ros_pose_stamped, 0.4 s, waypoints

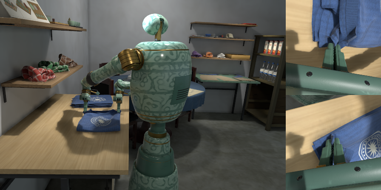R 356 31 844, -36 37 -86, -61 60 52, 5. L 516 215 849, -29 28 -92, -66 64 40, 3. Base. Camera -802 1078 1397, 64 -73 -26, -74 -67 5
right_pose: {position: {x: 0.3558, y: 0.0313, z: 0.8436}, orientation: {x: 0.370, y: -0.889, z: -0.249, w: 0.098}}
right_gripper: {position: 0.0046}
left_pose: {position: {x: 0.5164, y: 0.2151, z: 0.8486}, orientation: {x: 0.381, y: -0.902, z: -0.186, w: 0.080}}
left_gripper: {position: 0.0028}
base: {forward: 0.0000, left: 0.0000, turn_left: 0.000}

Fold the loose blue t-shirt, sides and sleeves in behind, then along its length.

right_pose: {position: {x: 0.3571, y: 0.0298, z: 0.8356}, orientation: {x: 0.370, y: -0.887, z: -0.259, w: 0.100}}
right_gripper: {position: 0.0000}
left_pose: {position: {x: 0.5178, y: 0.2137, z: 0.8426}, orientation: {x: 0.380, y: -0.903, z: -0.187, w: 0.078}}
left_gripper: {position: 0.0000}
base: {forward: 0.0001, left: -0.0001, turn_left: 0.000}
